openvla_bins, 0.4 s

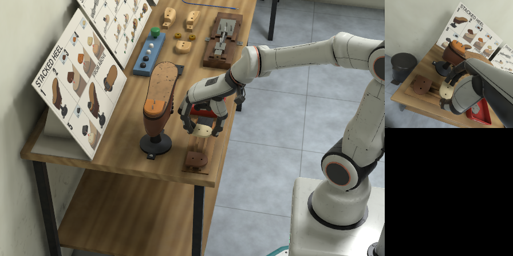R 32 1 1925, -3 77 64, -96 -21 20, 51, tips 21 29 176, 33 101 178, 9 101 178, -14 57 86, -29 56 77. Camera 1329, 2 -76 -65

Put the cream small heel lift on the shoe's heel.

128 103 103 127 170 162 68 128 128 128 128 128 128 128 129 129 127 129 125 127 129 125
